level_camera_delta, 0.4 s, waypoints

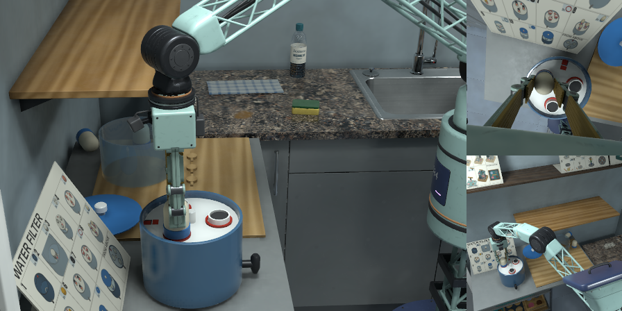R -115 737 1233, 0 100 0, -14 0 99, 52. Camera 946, 0 45 90, 100 0 0

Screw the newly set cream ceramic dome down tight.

R500500500501575500488
